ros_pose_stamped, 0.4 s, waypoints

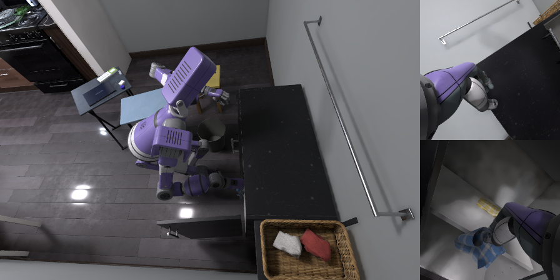R 444 -238 500, 27 0 -96, 96 0 27, 0, tips 15 36 125, 17 51 126, 4 49 125, -13 47 122. L 358 282 709, 57 -22 -79, -74 26 -61, 28, tips 15 -25 124, 21 -68 125, 4 -68 125, -13 -69 122. Base. Camera 439 -645 1750, -15 52 -84, 99 4 -15
right_pose: {position: {x: 0.4438, y: -0.2375, z: 0.4997}, orientation: {x: 0.700, y: 0.701, z: 0.097, w: 0.096}}
right_gripper: {position: 0.0000}
right_thumb: {thumb_x: 0.0147, thumb_y: 0.0357, thumb_z: 0.1251}
right_index: {index_x: 0.0172, index_y: 0.0511, index_z: 0.1255}
right_middle: {middle_x: 0.0041, middle_y: 0.0495, middle_z: 0.1253}
right_ring: {ring_x: -0.0126, ring_y: 0.0469, ring_z: 0.1217}
left_pose: {position: {x: 0.3576, y: 0.2819, z: 0.7089}, orientation: {x: -0.544, y: 0.773, z: -0.270, w: 0.180}}
left_gripper: {position: 0.0277}
left_thumb: {thumb_x: 0.0153, thumb_y: -0.0253, thumb_z: 0.1242}
left_index: {index_x: 0.0214, index_y: -0.0683, index_z: 0.1248}
left_middle: {middle_x: 0.0039, middle_y: -0.0678, middle_z: 0.1248}
left_ring: {ring_x: -0.0128, ring_y: -0.0686, ring_z: 0.1220}
base: {forward: 0.0000, left: 0.0000, turn_left: 0.000}

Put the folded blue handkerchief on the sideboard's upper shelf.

right_pose: {position: {x: 0.4636, y: -0.2379, z: 0.4972}, orientation: {x: 0.701, y: 0.701, z: 0.096, w: 0.091}}
right_thumb: {thumb_x: 0.0173, thumb_y: 0.0610, thumb_z: 0.1152}
right_index: {index_x: 0.0193, index_y: 0.0367, index_z: 0.1196}
right_middle: {middle_x: 0.0047, middle_y: 0.0422, middle_z: 0.1215}
right_ring: {ring_x: -0.0126, ring_y: 0.0467, ring_z: 0.1216}
left_gripper: {position: 0.0276}
left_thumb: {thumb_x: 0.0154, thumb_y: -0.0251, thumb_z: 0.1243}
left_index: {index_x: 0.0214, index_y: -0.0684, index_z: 0.1248}
left_middle: {middle_x: 0.0039, middle_y: -0.0679, middle_z: 0.1248}
base: {forward: -0.0001, left: 0.0000, turn_left: 0.000}
